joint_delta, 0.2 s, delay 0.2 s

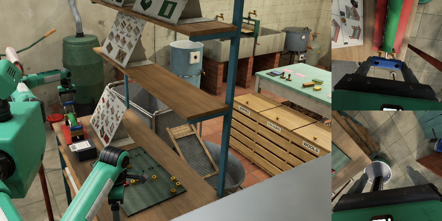R joints 72 53 -53 116 -90 115 -120, 505 -278 1186, 0 0 -100, 0 -100 0, 110. L joints 89 122 -97 65 94 -84 -126, 54 920 1051, 0 -1 -100, -93 -37 1, 79. Torso joints 743. Base. Camera 621 -1097 1957, 5 90 -44, 100 -5 0

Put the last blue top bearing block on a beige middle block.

L507492488477502506485490
